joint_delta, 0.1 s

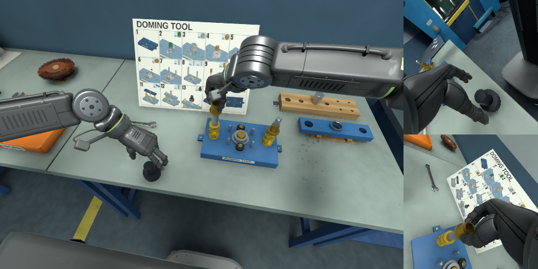R joints 98 25 -98 106 67 -58 52, 509 38 175, 0 0 -100, 79 61 0, 21, tips 13 21 104, 20 54 106, 5 55 105, -8 36 47, -18 35 43. L joints 75 75 -91 124 109 -57 -59, 355 203 79, 0 0 -100, 13 99 0, 78, tips 12 6 105, 20 -84 106, 6 -84 106, -8 -34 55, -18 -33 50. Torso joints 716. Base. Head 9 53. Camera 127 14 547, 59 10 -80, 16 -99 0

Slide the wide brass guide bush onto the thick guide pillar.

R484499488501475512512485t501510497i499494498m500494498r500500500l500500500 L499500500500500500500501t500501500m500500500r500500499l500500500 B500500500
